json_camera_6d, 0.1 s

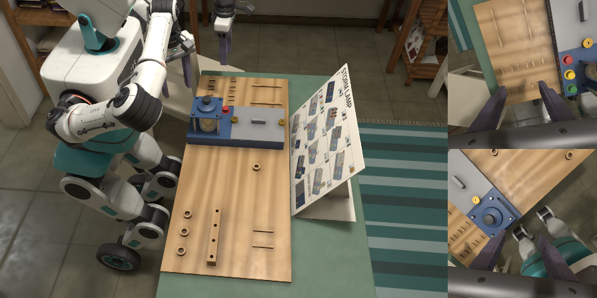R -141 -184 1176, 3 64 77, -84 44 -33, 65. L 7 -337 1403, 2 64 77, -19 76 -63, 65. Base. Camera 1049, -2 -64 -77
{"right": {"position": [-0.141, -0.184, 1.176], "rotation": [0.549, 0.632, -0.547, -0.835, 0.438, -0.332], "gripper": 0.065}, "left": {"position": [0.007, -0.337, 1.403], "rotation": [0.981, 0.136, -0.139, -0.193, 0.755, -0.627], "gripper": 0.065}, "base": [0.000, 0.000, 0.000]}

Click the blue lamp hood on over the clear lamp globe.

{"right": {"position": [-0.153, -0.180, 1.171], "rotation": [0.550, 0.636, -0.542, -0.835, 0.431, -0.341], "gripper": 0.065}, "left": {"position": [0.007, -0.337, 1.404], "rotation": [0.981, 0.135, -0.142, -0.194, 0.755, -0.627], "gripper": 0.065}, "base": [0.000, 0.000, 0.000]}
